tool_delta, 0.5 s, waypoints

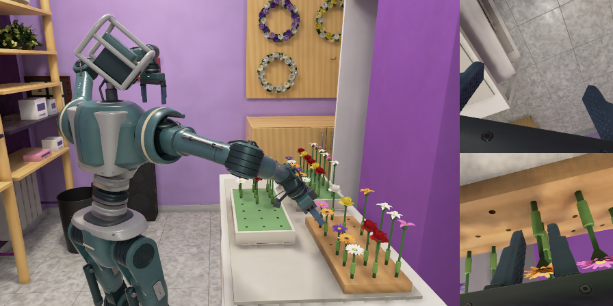R 307 532 1071, 62 79 1, -3 1 100, 26. L -339 174 1526, 0 100 0, -83 0 56, 110. Base. Camera 639, 0 26 96, 100 0 0

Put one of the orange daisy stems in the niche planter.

R500501538500500500500 L500500500 B500500500
